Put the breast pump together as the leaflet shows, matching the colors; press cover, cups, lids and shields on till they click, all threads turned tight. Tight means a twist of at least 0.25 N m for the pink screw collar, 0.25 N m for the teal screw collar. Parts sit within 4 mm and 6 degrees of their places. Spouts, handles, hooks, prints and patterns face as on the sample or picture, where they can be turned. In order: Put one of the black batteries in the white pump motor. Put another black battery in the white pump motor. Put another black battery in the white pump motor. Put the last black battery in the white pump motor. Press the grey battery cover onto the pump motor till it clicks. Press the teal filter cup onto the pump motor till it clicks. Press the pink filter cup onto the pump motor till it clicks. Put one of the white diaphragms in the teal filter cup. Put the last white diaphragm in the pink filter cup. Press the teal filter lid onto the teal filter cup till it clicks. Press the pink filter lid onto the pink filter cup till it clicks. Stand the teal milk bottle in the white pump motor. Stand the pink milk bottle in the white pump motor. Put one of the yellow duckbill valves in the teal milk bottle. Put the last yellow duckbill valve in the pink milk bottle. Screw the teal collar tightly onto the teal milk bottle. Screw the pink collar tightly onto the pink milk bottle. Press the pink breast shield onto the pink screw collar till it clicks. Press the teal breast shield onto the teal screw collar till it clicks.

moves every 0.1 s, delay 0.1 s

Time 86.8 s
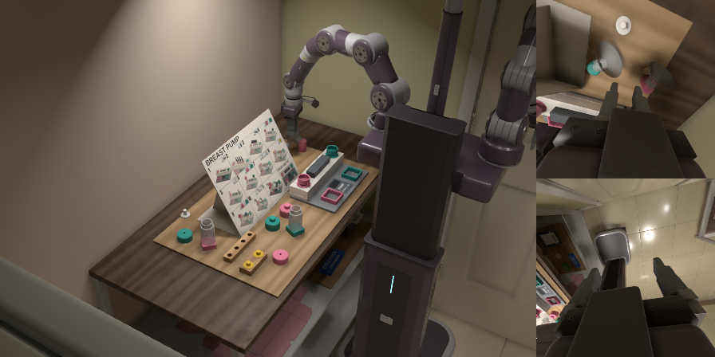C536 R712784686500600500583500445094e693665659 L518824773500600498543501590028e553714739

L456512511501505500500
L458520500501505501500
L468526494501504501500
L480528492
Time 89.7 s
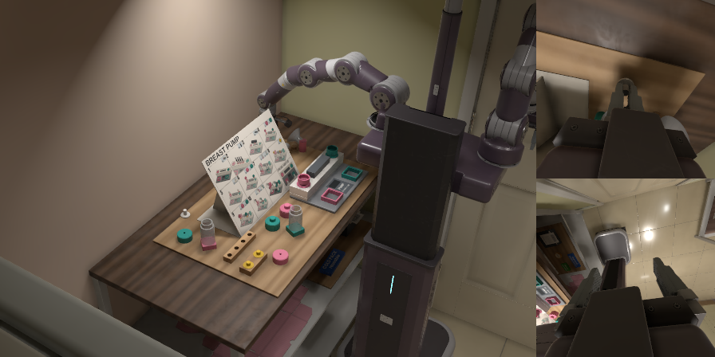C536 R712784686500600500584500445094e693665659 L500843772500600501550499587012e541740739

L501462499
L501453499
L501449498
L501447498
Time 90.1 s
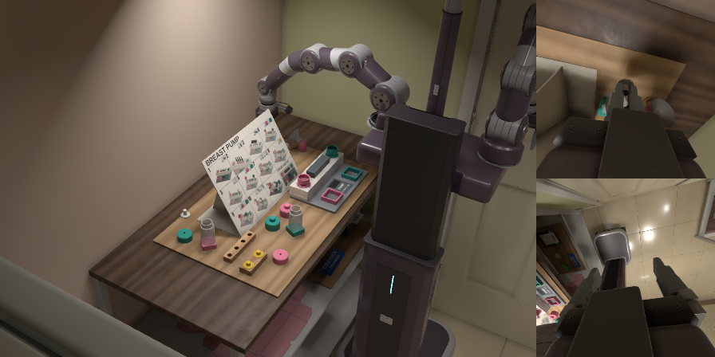C536 R712784686500600500583500445094e693665659 L500824772500600501550499587012e543723737

L503447498
L509449496
L518456493
L532473488
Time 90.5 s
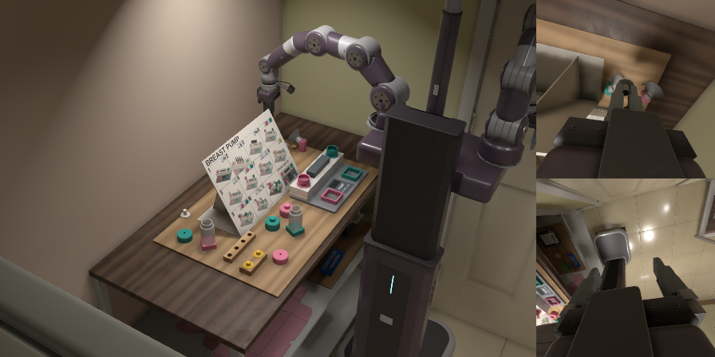C536 R712784686500600500584500445094e693665659 L504803771499600501550499587012e548706733

L544490484
L549503483
L549511483
L548516483499500499500
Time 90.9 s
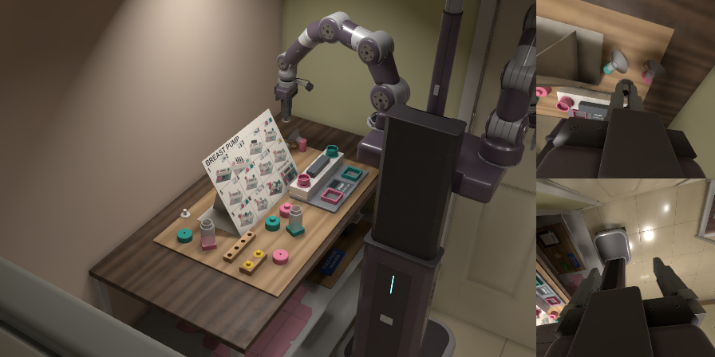C536 R712784686500600500583500445094e693665659 L523803764499600501550499587012e559695730

L547517484
L547517483
L547517483
L547517483
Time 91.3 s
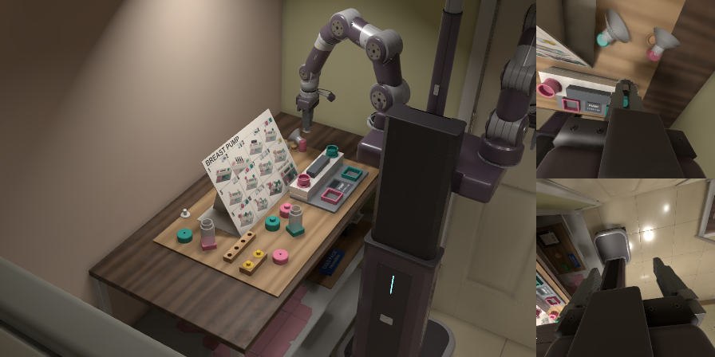C536 R712784686500600500584500445094e693665659 L544811757500600500550500587012e567693729

L545516484
L540516485
L532515488
L521512492
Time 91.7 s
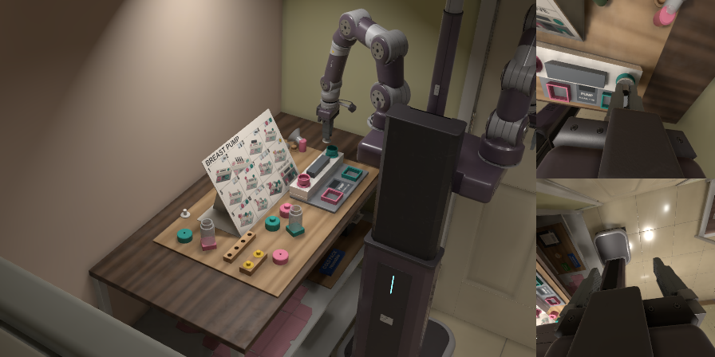C536 R712784686500600500584500445094e693665659 L562819750500600500550500587012e573695731

L511510495
L505506498
hold
hold
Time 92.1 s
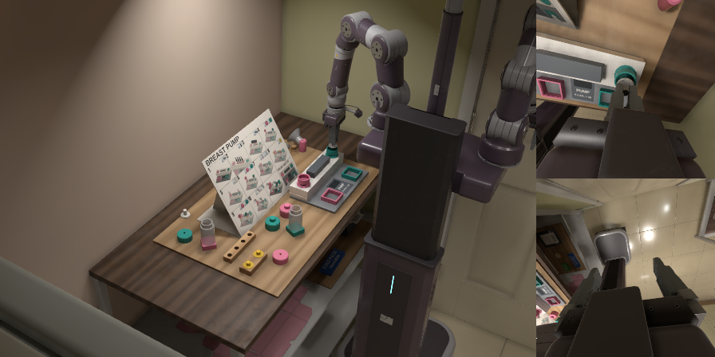C536 R712784686500600500583500445094e693665659 L564822749500600500550500587012e574697732

hold
L500500499
L499502500
L498504500
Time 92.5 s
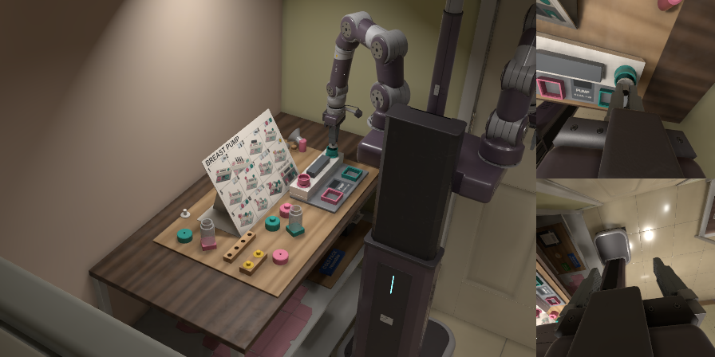C536 R712784686500600500583500445094e693665659 L563822750500600500550500587012e574697733

L499504500
L500504499
L500504499
L500504499
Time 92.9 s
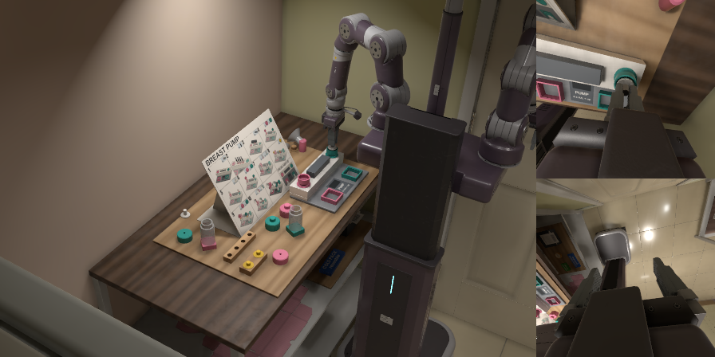C536 R712784686500600500583500445094e693665659 L563824750500600500550500587012e573699734

L500504500
L500504500
L501504499
L501504499
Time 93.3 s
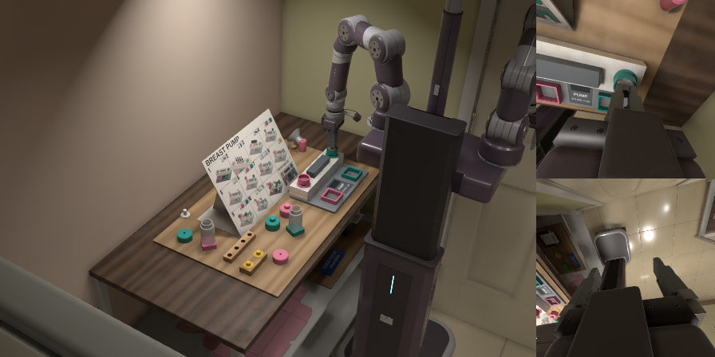C536 R712784686500600500583500445094e693665659 L563826750500600500550500587012e572701735

L500504499
L500503499
hold
hold
L501500500500500500510
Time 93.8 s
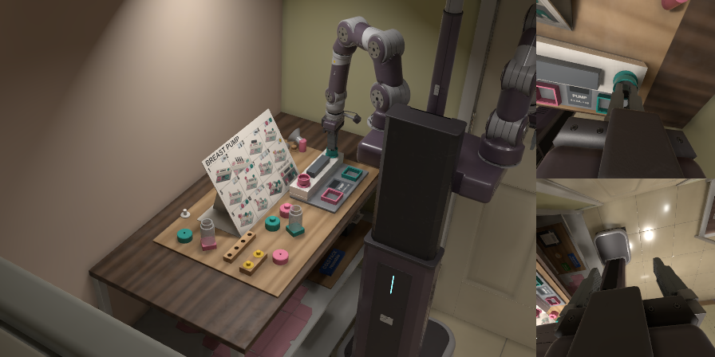C536 R712784686500600500584500445094e693665659 L563828750500600500550500587012e572702735

hold
L500500499
hold
L500496499
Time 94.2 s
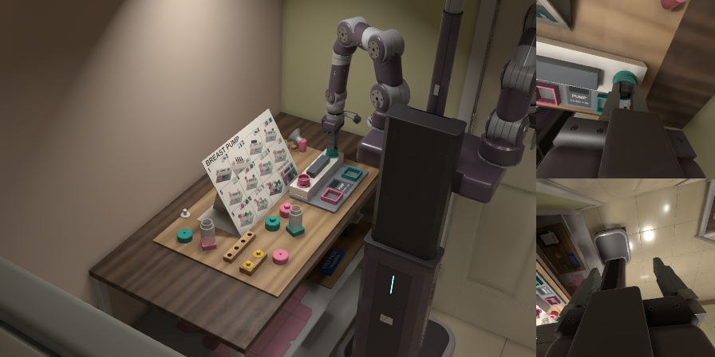C536 R712784686500600500584500445094e693665659 L563828750500600500550500587022e572703735

L501491499
L501486499
L500482499
L500482499
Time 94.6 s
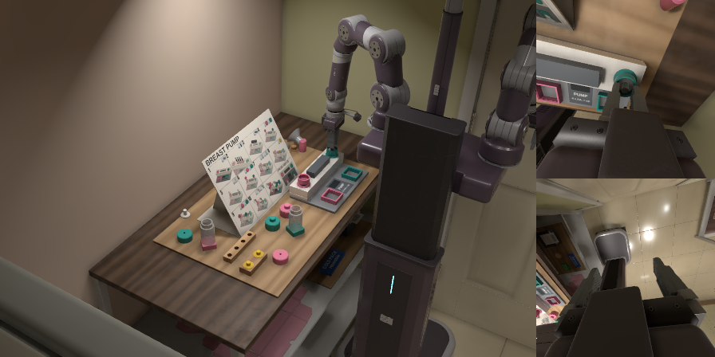C536 R712784686500600500584500445094e693665659 L563823750500600500550500587022e573698733

L501486499
L500492499
hold
L500499500500500500506
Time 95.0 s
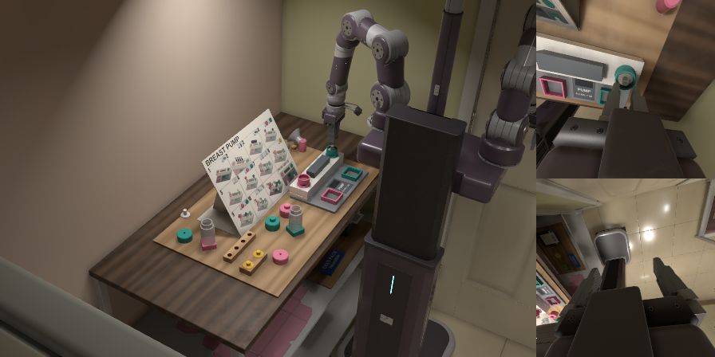C536 R712784686500600500584500445094e693665659 L563819749500600500550500587022e574695731

hold
hold
hold
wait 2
B498500500
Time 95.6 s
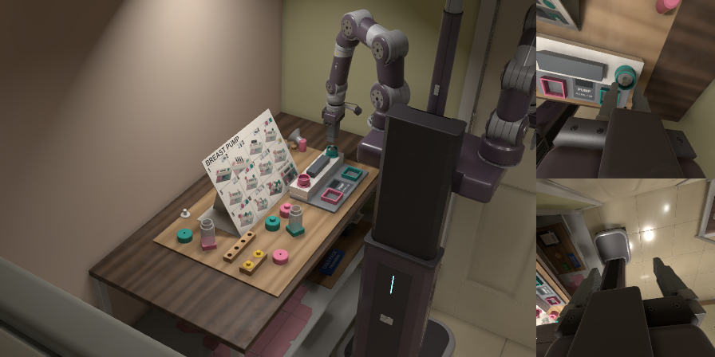C536 R712784686500600500583500445094e693665659 L563819750500600500550500587028e574695731

B492500500
B484500500
B475500501
B467500501
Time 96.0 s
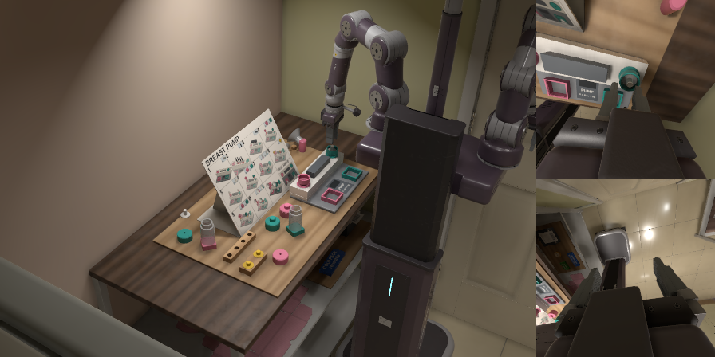C536 R708784680500600500584500445094e689665654 L559819743500600500550500587028e571695725

B459500501
B452500501
B446500501
B442500501
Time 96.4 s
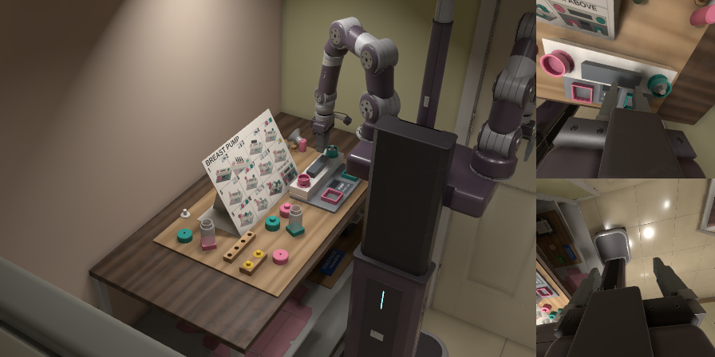C536 R697784664500600500584500445094e678665637 L548819727500600500550500587028e559695708

B438500502
B435500502
L500499498 B432500501
B430500501
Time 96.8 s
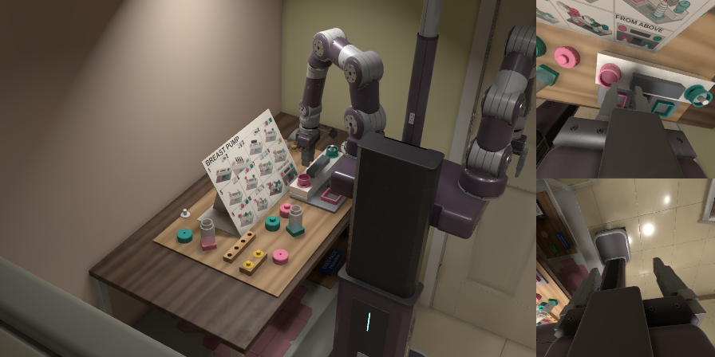C536 R681784640500600500584500446094e662665613 L532819703500600500549500587028e543695684

B431500502
B432500502
B435500502
B438500501
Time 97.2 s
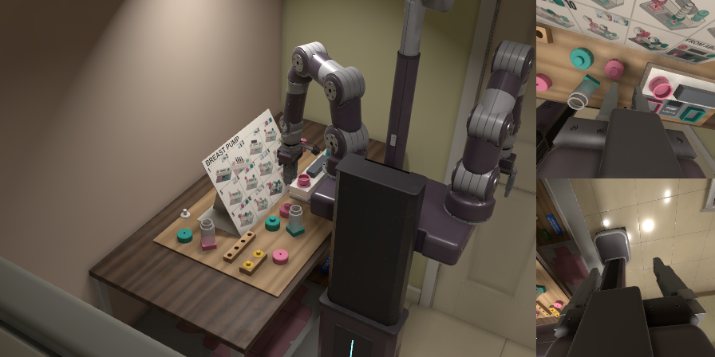C536 R664784615500600500584500446094e646665588 L515819677500600501549499587028e527695659

B442500501
B448500501
B454500501
B460500501
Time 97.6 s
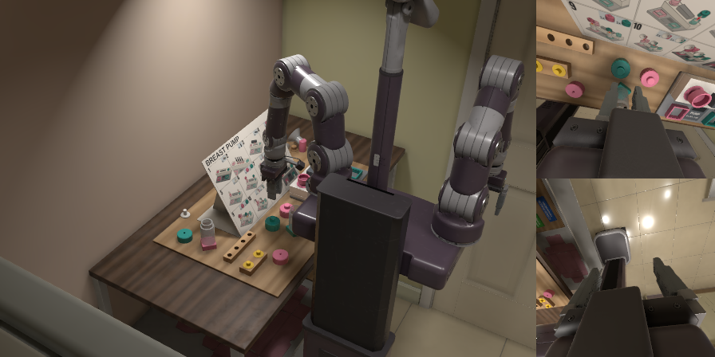C536 R652784595500600501584500446094e633665569 L502819656500600501548499587028e514695639

B468500501
B476500501
B485500500
B493500500
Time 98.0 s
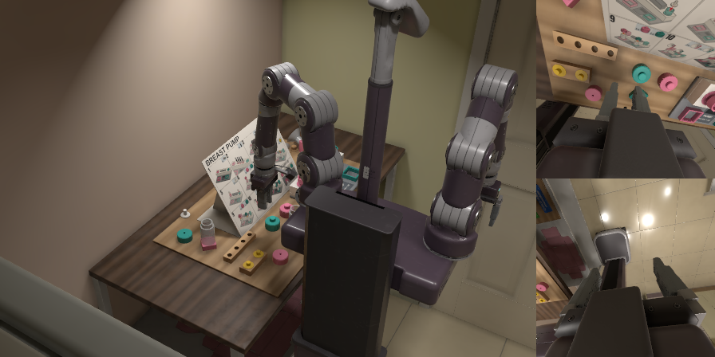C536 R645784585500600501585500447094e627665559 L495819646500600501548499588028e508695629

hold
hold
hold
hold
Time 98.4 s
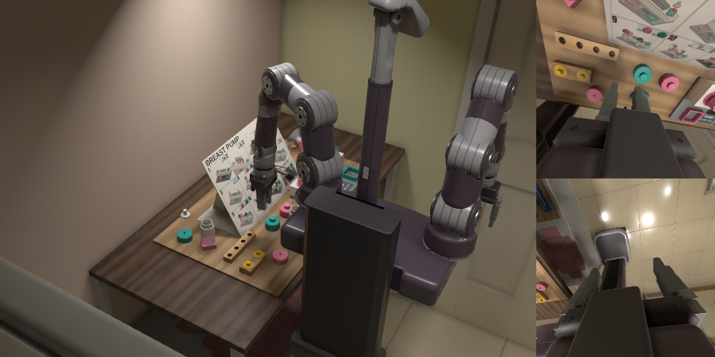C536 R646784586500600500585500447094e627665559 L496819647500600500548500588028e507695629

hold
L493499496500503500500
L486499494500506501500
L477500492501510501500
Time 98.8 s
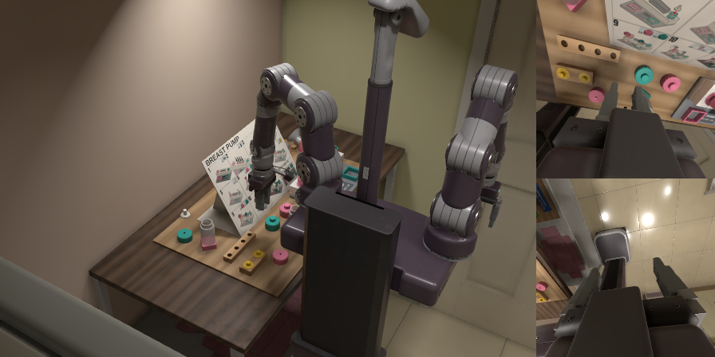C536 R646784586500600500585500447094e627665559 L493819646500600500552500585028e505695628

L469500489501513501500
L462500488501516502500
L458500487501518502500
L455500488501519503500
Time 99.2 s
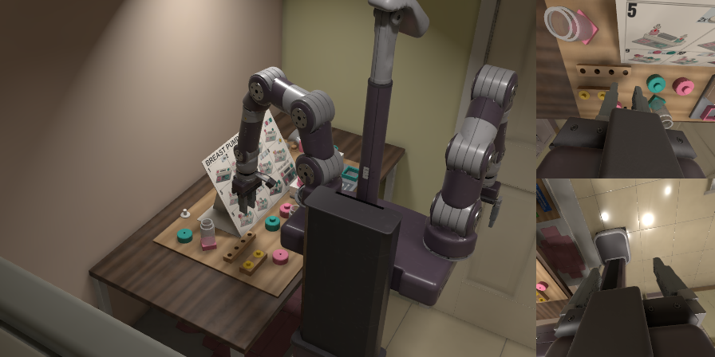C536 R646784586500600500585500447094e627665559 L474819641499600503573499568028e496697623

L455499490501519503500
L455499493501518502500
L455500495502518502500
L456500498502519502500
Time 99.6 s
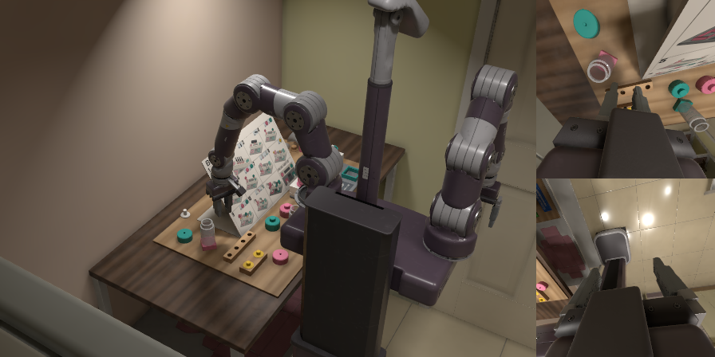C536 R646784586500600500585500447094e627665559 L457820638498600506588499548028e486701618

L456500502501519502500
L457501507501518502500
L459502512502518502500
L463505520502519502500
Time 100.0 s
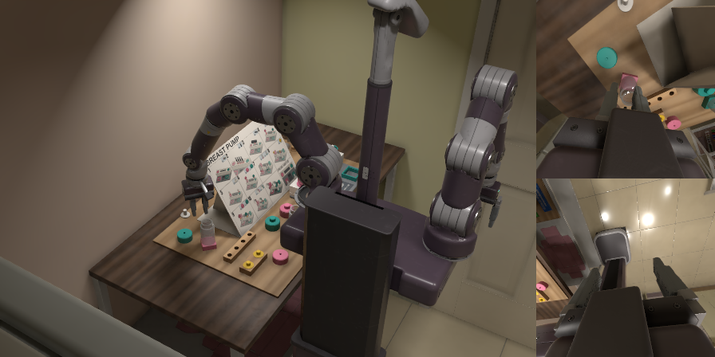C536 R645784586500600500585500447094e627665559 L438821642499600509598499522028e477708617

L467509527502519501500
L474513533503518501500
L480516538503518501500
L487516543503519501500
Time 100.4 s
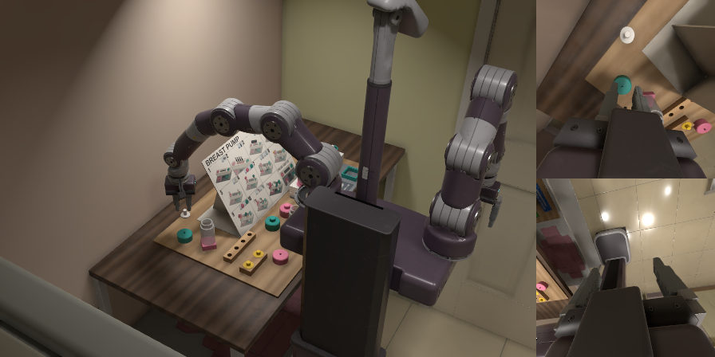C536 R645784586500600500585500447094e627665559 L425828658503599512599499490028e470723623

L494516544503518501500
L499517540502516501500
L503517533502513501500
L503516521502508501500e500523511
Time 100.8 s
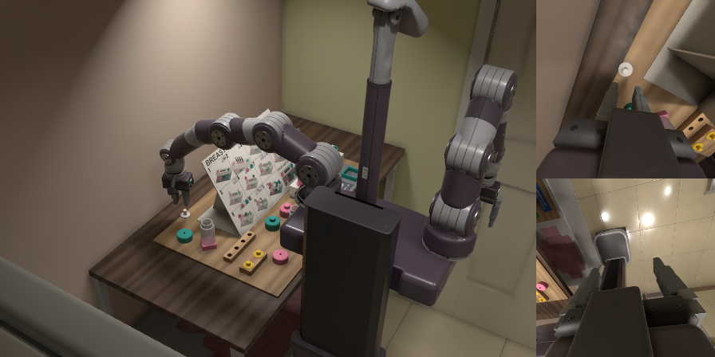C536 R646784586500600500585500447094e627665559 L425834672505599513595499469028e470739632

L502513510501504501500
L501507503501501500500
hold
L501499500
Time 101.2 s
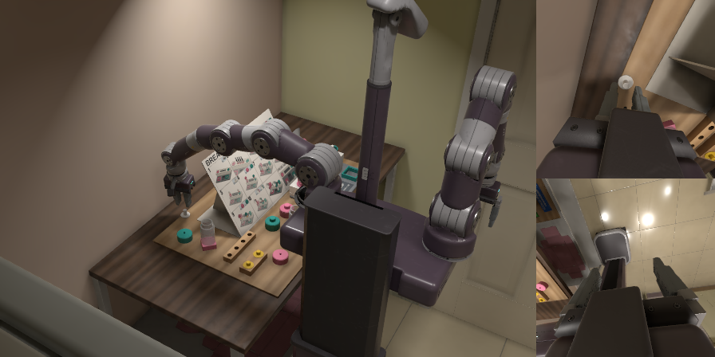C536 R646784586500600500585500447094e627665558 L425838675506599514594500466028e470743633

hold
hold
hold
Re504496506 L502504499
L502509498
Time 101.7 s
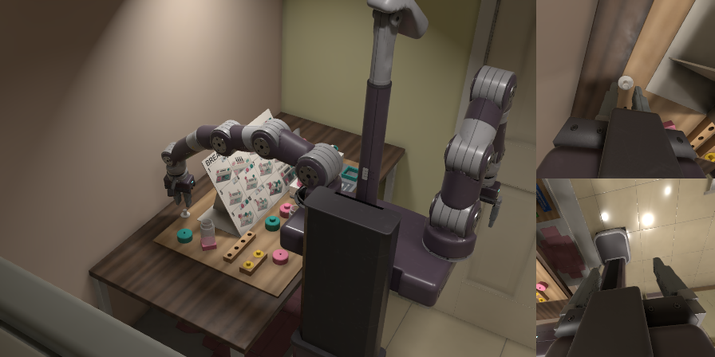C536 R646784586500600500585500447094e627665559 L425839675506599514594500466028e470744633

L502512499
L502514499
L501511499500500501500
L501507499
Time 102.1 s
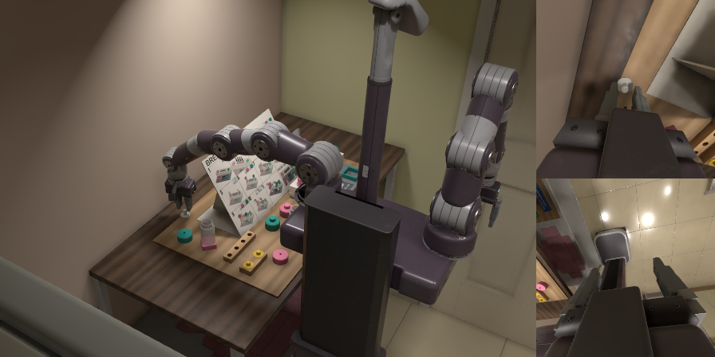C536 R646784586500600500585500447094e628664560 L426844675505599514594500466028e470749633

L501503499
hold
hold
L501499499500500500482
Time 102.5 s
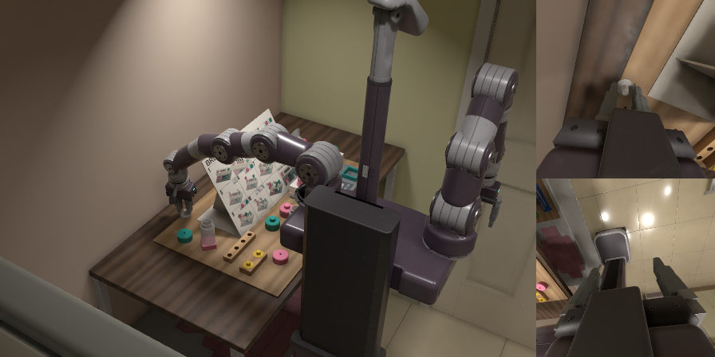C536 R646784586500600500585500447094e628664560 L425846675505599514594500466028e470750633

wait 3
L501499499500500500497
hold
hold
L501491499
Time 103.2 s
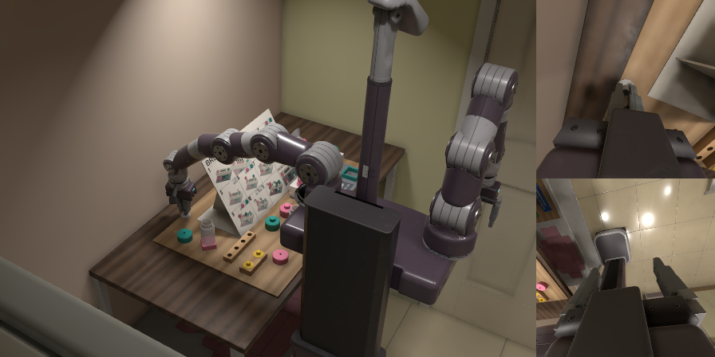C536 R646784586500600500585500447094e628664560 L425846674505599514594500466012e470751633

L501481498
L501470494
L503463486500499500500
L505464471500498500500
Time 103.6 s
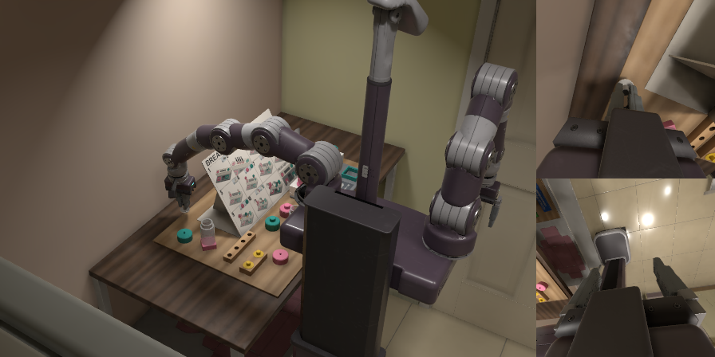C536 R646784586500600500585500447094e628664560 L426835672504599514594501467012e470736632

L508469458500497500500
L512471454500497499500
L517472454499497499500
L524473458499497499500
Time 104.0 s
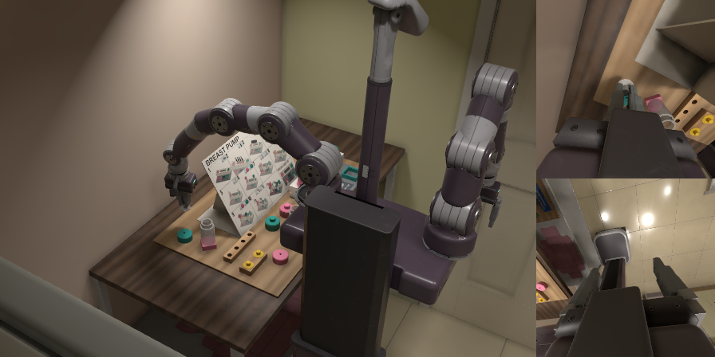C536 R646784586500600500585500447094e628664560 L430822653504599515596501471012e472715621

L532475464499497499500
L541477474499497499500
L548480485499496499500
L551483497499496499500
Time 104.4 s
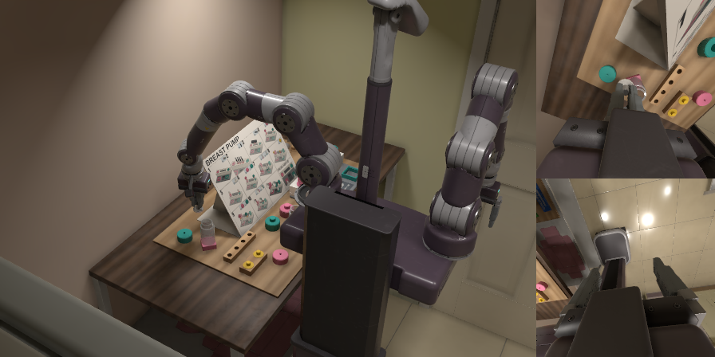C536 R646784586500600500585500447094e628664560 L450811642503599515597501477012e482699615

L552485507499497499500
L552490516499497499500
L551496522500497499500
L549501526500497499500
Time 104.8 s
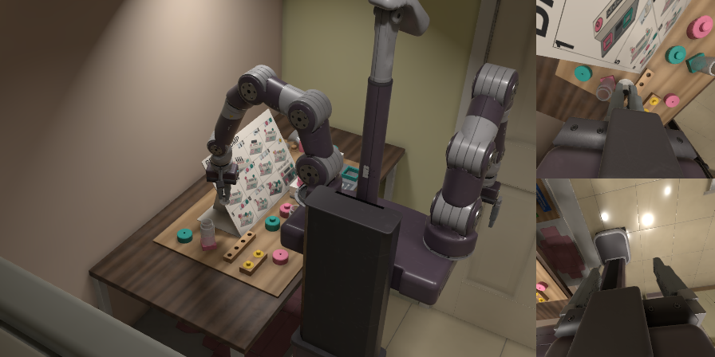C536 R646784586500600500585500447094e628664560 L469808648502599514598501481012e495690618

L547504528500496499500
L546505530501496499500
L545505532501497499500
L544506534500497499500
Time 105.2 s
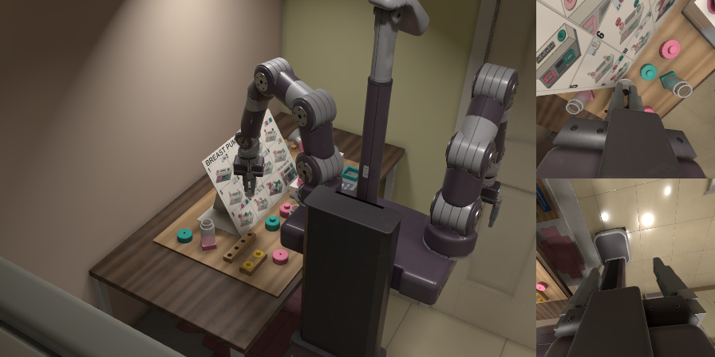C536 R646784586500600500585500447094e628664560 L489810660501599514599501487012e505690628

L543506535500497499500
L542506536501496499500
L542505537501496499500
L542505537501497499500
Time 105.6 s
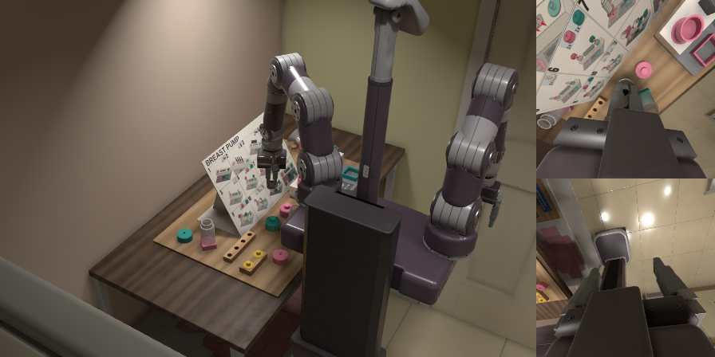C536 R646784586500600500585500447094e628664560 L507814676500599514600501493012e515692642

L541505538501497499500
L541505539501497499500
L540505538501496499500
L535506533501497499500
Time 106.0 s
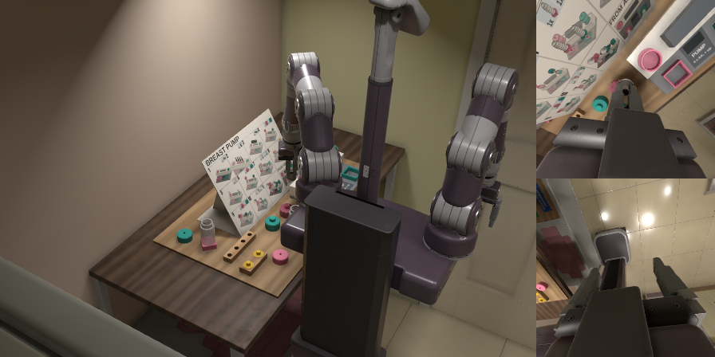C536 R646784586500600500585500447094e628664560 L524816692500599514600500498012e527697652

L529507528501498499500
L520508519501498499500
L511508510
L504505504
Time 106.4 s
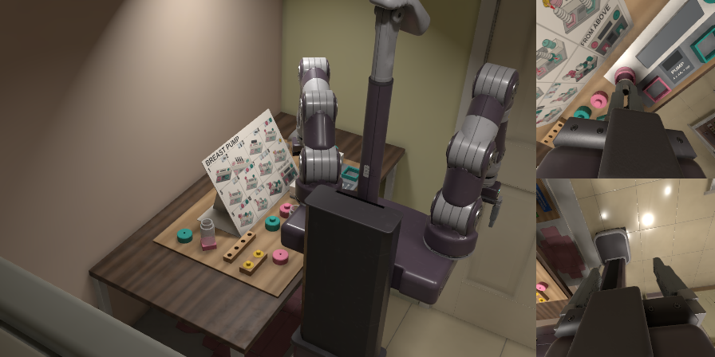C536 R646784586500600500585500447094e628664560 L533820701500599514600500501012e533703656

hold
L500500499
hold
hold
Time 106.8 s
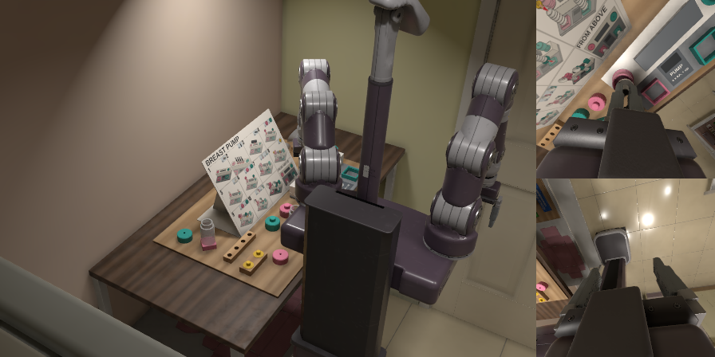C536 R646784586500600500585500447094e628664560 L533821701500599515600500501012e533704657

hold
hold
L498501499500500501500
L497503500
L498504500
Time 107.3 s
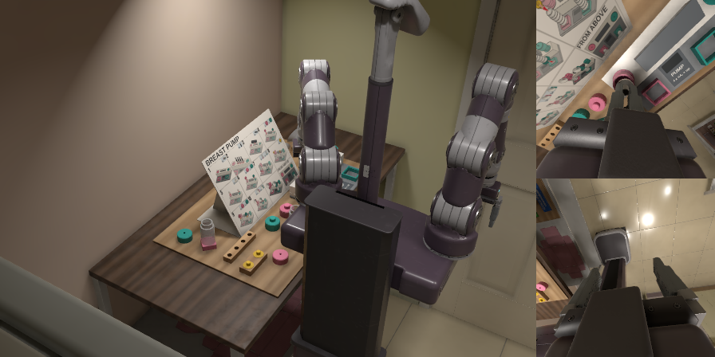C536 R646784586500600500585500447094e628664560 L532822701500599514600500501012e533705657

L498504499
L499504499
L500504499
L500504499
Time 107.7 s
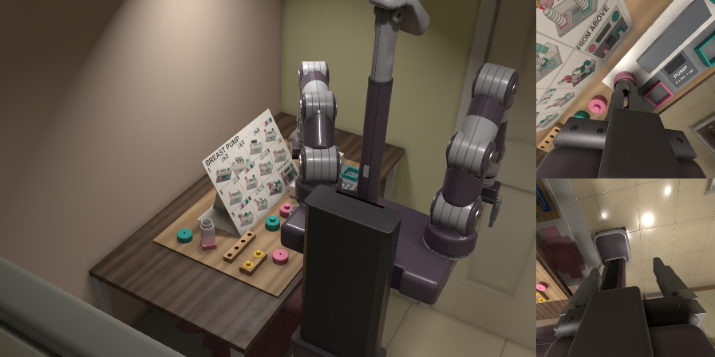C536 R646784586500600500585500447094e628664560 L532824701500599514600500501012e533707658

L500504499
L500504499
L500504498
L500504498
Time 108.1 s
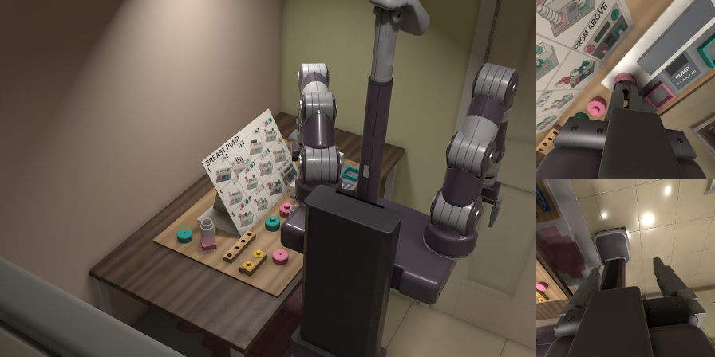C536 R646784586500600500585500447094e628664560 L532827701500599514600500501012e533709659

L500503499
hold
hold
hold
L500500499500500500510
